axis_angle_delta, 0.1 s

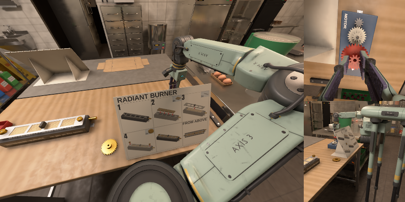R 703 -152 144, 0 0 -100, 95 31 0, 26. Base. Camera 237 -3 529, 70 -3 -71, -4 -100 0

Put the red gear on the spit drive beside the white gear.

position: 0.0 0.0 -0.3; gripper: 1.5
base: 0.0 0.0 0.0
